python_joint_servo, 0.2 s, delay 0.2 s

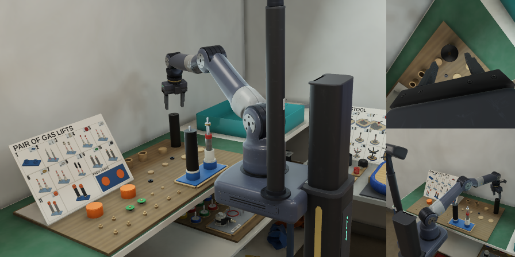R joints 25 68 25 -1 76 4, 698 -305 1039, 17 -10 -98, -49 -87 0, 67. Torso joints 586. Base. Camera -616 1249 1589, 58 -75 -31, -80 -60 -6
arm.servo_j([0.441, 1.186, 0.433, -0.018, 1.319, 0.073])
arm.gripper.move(0.067)
torso.move(0.586)
base.move(0.000, 0.000, 0.000)

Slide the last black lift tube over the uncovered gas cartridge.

arm.servo_j([0.438, 1.185, 0.446, -0.022, 1.300, 0.077])
